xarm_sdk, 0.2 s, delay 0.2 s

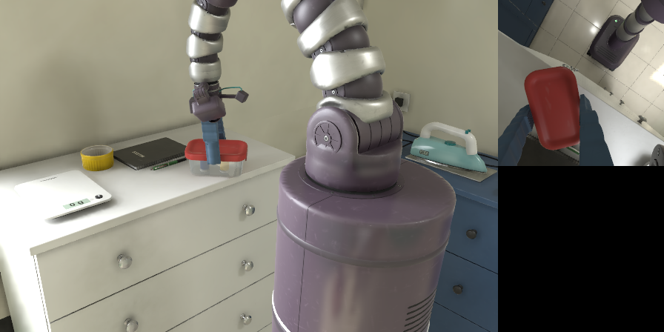R 518 -76 1011, -4 -7 -100, -69 73 -2, 100. Camera -388 621 1486, 68 -62 -40, -67 -75 2
arm.set_servo_cartesian([518.3, -76.0, 1010.9, -178.7, -4.6, -136.9])
arm.set_gripper_position(729)

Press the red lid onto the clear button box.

arm.set_servo_cartesian([525.1, -80.3, 1011.8, -184.7, -4.7, -136.4])
arm.set_gripper_position(660)
